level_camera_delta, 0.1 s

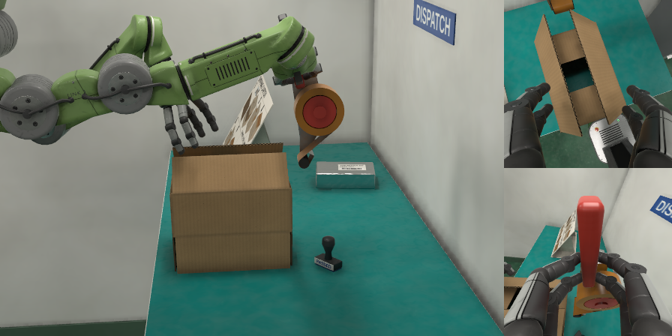R 87 328 1606, 10 39 91, 97 -25 0, 15, tips 18 -14 146, 18 17 146, -18 17 146, -18 -15 146. L -134 474 1606, 42 90 -12, -28 0 -96, 114, tips 18 65 147, 18 -65 147, -18 -65 147, -18 65 147. Base. Camera 765, -1 32 95, 100 2 0

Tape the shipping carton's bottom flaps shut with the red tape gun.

R500499500500500499485t500526486i500458473m500459473r500538477 L501530501500500500496t500495500i500502500m500502500r500498500 B500500500
